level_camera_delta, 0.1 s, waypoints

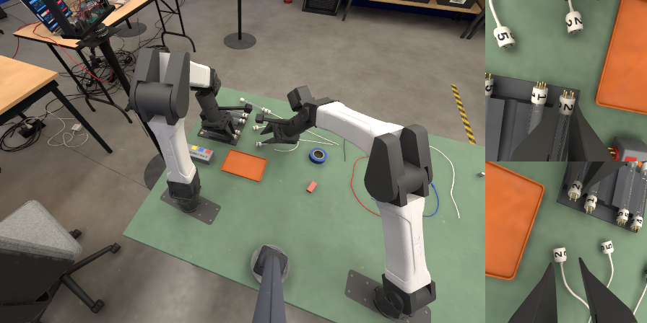R 76 577 488, -46 84 28, -13 -38 92, 32. L -36 598 517, 26 96 -10, -31 -1 -95, 17. Camera 1433, 0 83 55, 100 0 0

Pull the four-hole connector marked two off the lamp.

R501490500501501500500 L500505500500500500490
